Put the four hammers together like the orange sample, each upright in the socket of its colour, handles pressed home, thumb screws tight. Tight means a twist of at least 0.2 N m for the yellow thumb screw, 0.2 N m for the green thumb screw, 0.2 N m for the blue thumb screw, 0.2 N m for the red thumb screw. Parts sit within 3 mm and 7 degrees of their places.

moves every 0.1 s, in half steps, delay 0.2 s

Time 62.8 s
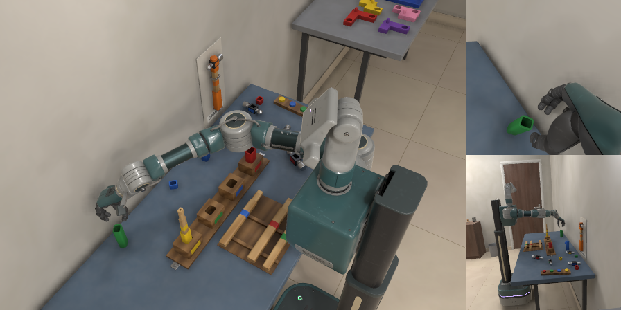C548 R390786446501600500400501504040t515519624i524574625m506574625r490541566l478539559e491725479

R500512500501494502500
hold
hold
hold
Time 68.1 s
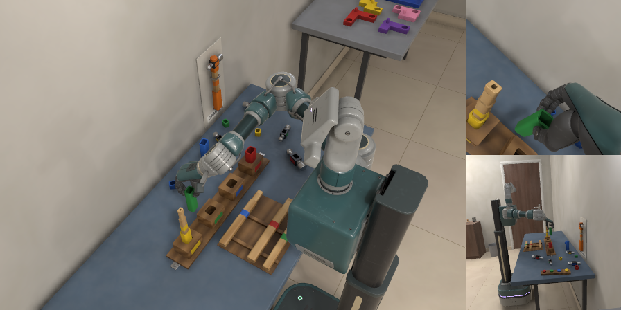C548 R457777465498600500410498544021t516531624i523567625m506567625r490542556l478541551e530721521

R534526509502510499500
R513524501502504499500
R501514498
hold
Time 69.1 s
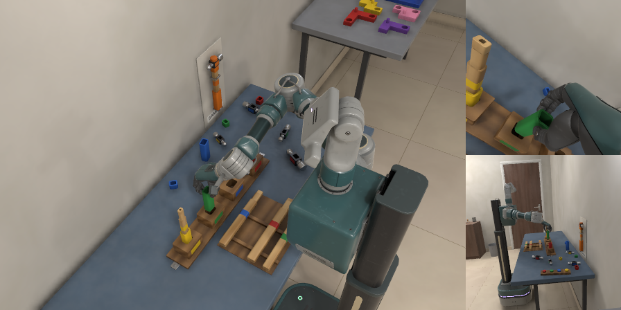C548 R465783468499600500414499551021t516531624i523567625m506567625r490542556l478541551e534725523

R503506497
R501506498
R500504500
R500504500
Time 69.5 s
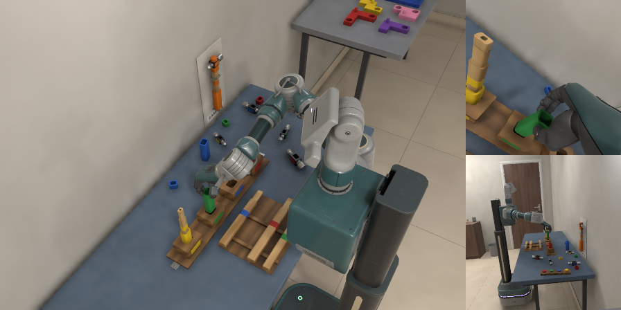C548 R466784468499600499414500551021t516531624i523567625m506567625r490542556l478541551e535726523

R500506500
R500506500
R500506500
R501504498
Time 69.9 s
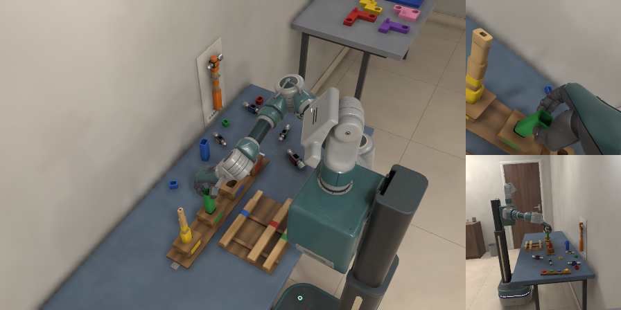C548 R466786468499600499414500551021t516531624i523567625m506567625r490542556l478541551e535727523

R501504498
R501506496
R499508496
R499508496
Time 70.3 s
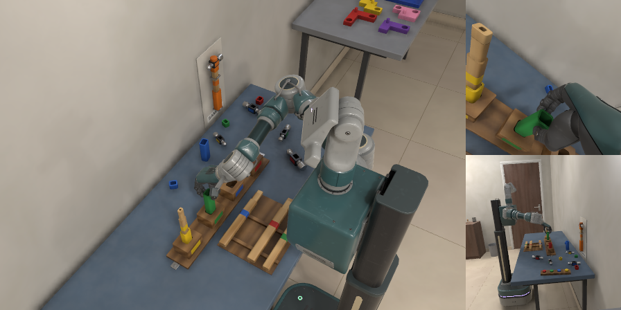C548 R466787468499600499414500551021t516531624i523567625m506567625r490542556l478541551e535727523

R501510498
R501510498
R502510499
R501510498t500516495m499491496
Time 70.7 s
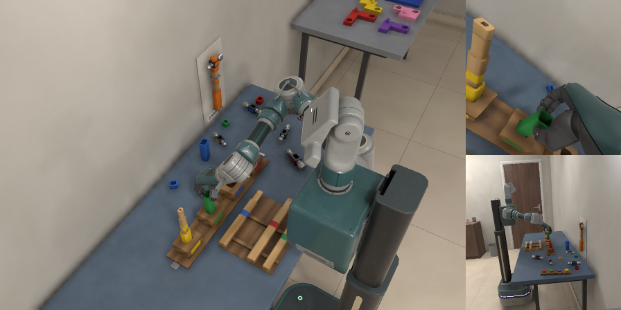C548 R466789468499600499414500551021t516531624i523567625m506567625r490542556l478541551e535729523

R501512498
R499510498
R499510498
R499510498
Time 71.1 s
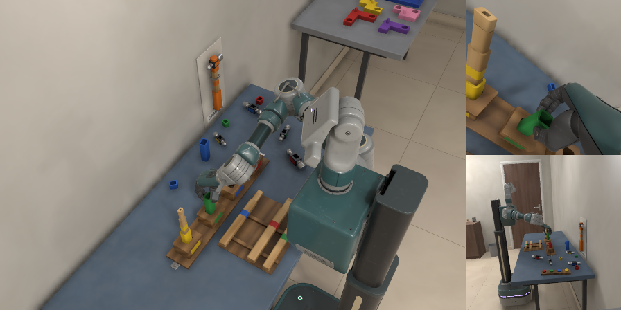C548 R466791468499600499414500551021t515531624i523567625m506567625r490542556l478541551e535730523

R501510498
R501510498
R501512498
R499512498
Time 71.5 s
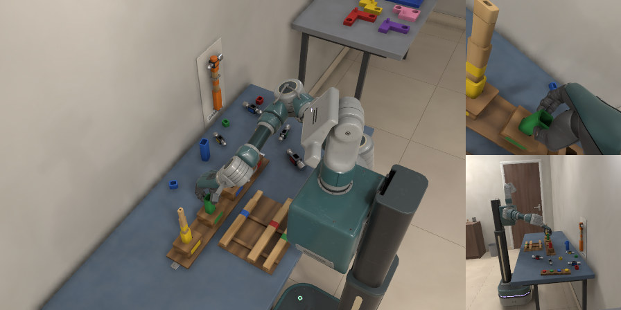C548 R466793468499600499414500551021t515531624i523567625m506567625r490542556l478541551e535731523

R499510498
R501510498
R502512499
R502512499
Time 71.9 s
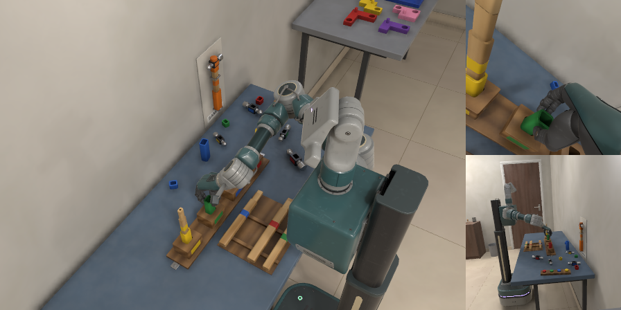C548 R465796468499600499414500551021t515531624i523567625m506567625r490542556l478541551e535732522

R502510499
R501498498
hold
hold
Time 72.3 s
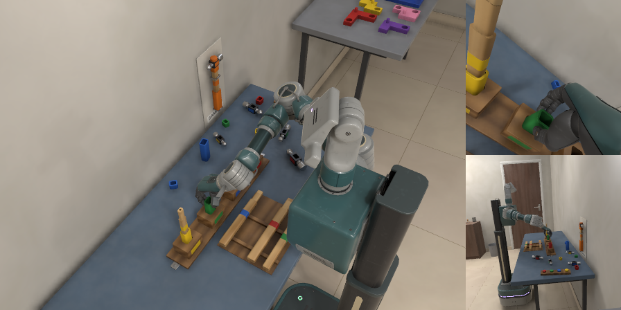C548 R466797468499600499414500551021t515531624i523567625m506566624r490542556l478541551e535733522

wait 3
Rt500511497i500495499m500494498
Rt500503500i500499500m500499500
Rt500499500i500501500m500501500
Rt500499500i500501500m500501500
Rt500498500i500502500m500502500
Rt500498500i500502500m500502500
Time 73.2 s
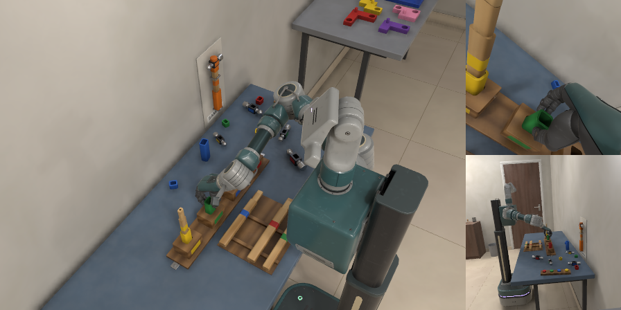C548 R466797468499600499414500551025t516528624i524569625m506568625r490542556l478541551e535733522

Rt499492500i500506500m500506500r500499502l500499501
Ri500504500m500504500r500497503l501497503
Rm500503500r500498506l500498505
Rr500499504
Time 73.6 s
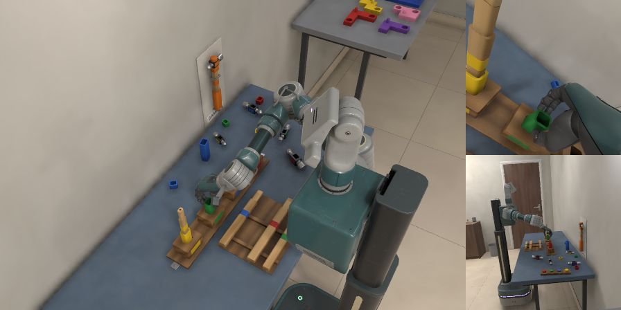C548 R466797468499600499414500551036t515522624i524574625m506573625r490541558l478540552e535733522

R501494498r500500503l500500502
R501480498r500500502l501501503
R501466502r500500502
R499460517r500500502
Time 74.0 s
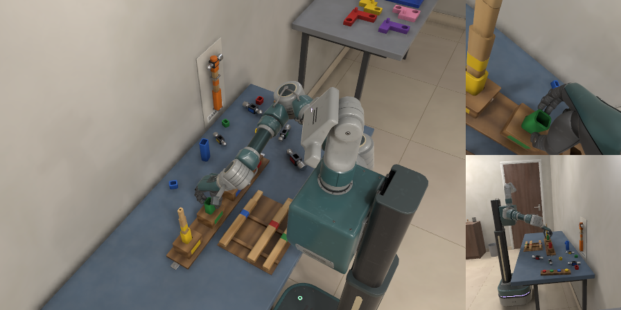C548 R466795468499600499414500551039t515520624i524574625m506574625r490540562l478539556e535732523

R498460538t500498500i500501500m500501500r500500502l500500502
R496464568500498500500r500500502
R493470595500496500500r500500502l500499501
R493476608500492500500
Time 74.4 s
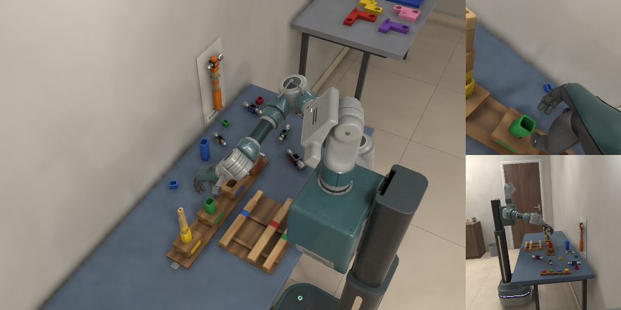C548 R465787476499600499414500551041t515519624i524574625m506574625r490540565l479540559e542726526

R495482609500490500500
R496492611502490499500
R496500611502490499500
R491502610502488499500
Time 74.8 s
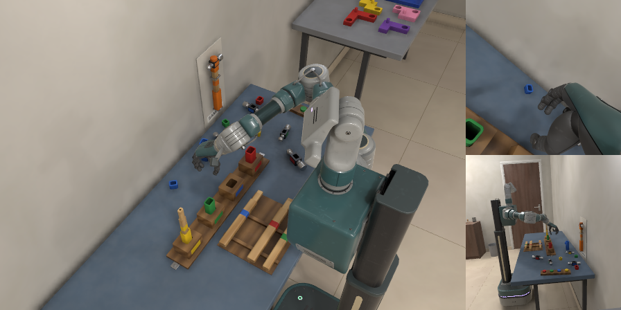C548 R464784500500600499411500545041t515518624i524575625m506575625r490540566l479539560e557721530

R487500610502490499500
R482498609501492502500
R483500604501494502500
R484502594
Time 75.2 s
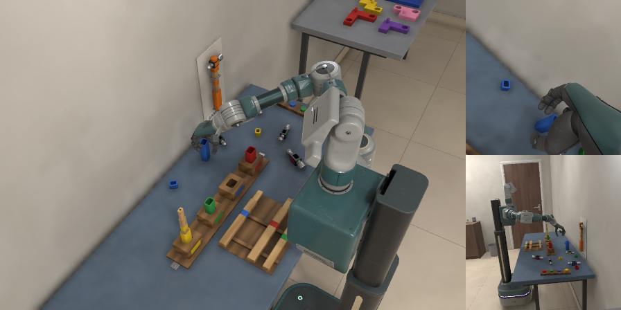C548 R461785524500600499408500539041t515518624i524575625m506575625r490540566l479539560e564720531

R487506574
R491512544
R497514518502500499500e489502499
R501510502e494500500
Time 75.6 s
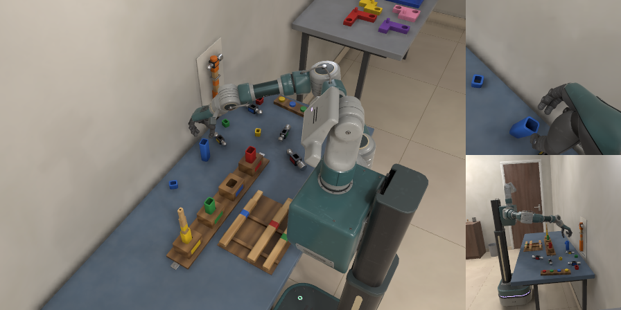C548 R458786540500600499407500537041t515518624i524575625m506575625r490540566l479539560e562721531

Re500500500
hold
hold
hold
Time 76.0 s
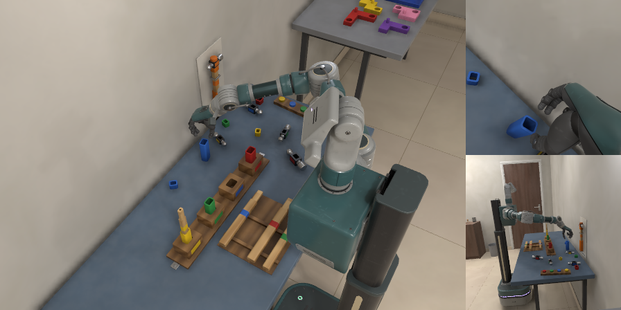C548 R458788541500600500407500537041t515518624i524575625m506575625r490540566l479539560e562720531

hold
R499498496
hold
hold
R499500498
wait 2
R501506496
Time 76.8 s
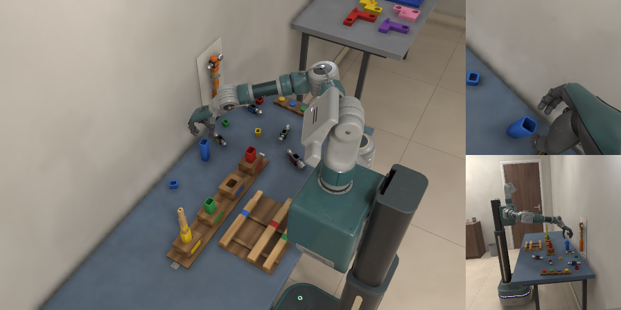C548 R458788541500600500407500537041t515518624i524575625m506575625r490540566l479539560e561720531

R500516494
R500530494500502500500
R500542494
R500544494
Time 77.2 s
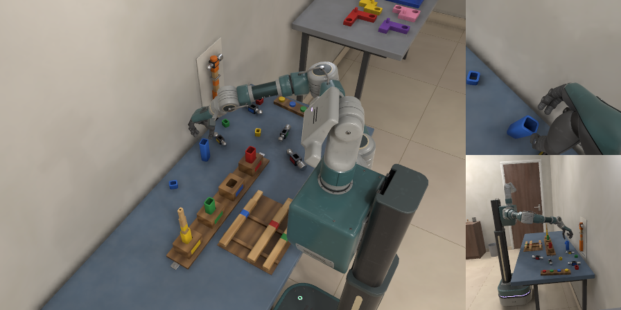C548 R458790540500600500407500538041t515518624i524575625m506575625r490540566l479539560e561722531

R501538496t500501500i500499500m500499500
R499528498t501502500
R499520498t501508499i500497499m500497499r500500499l500500499
R499510496t500503500i500498500m500498500r499500500l501500500
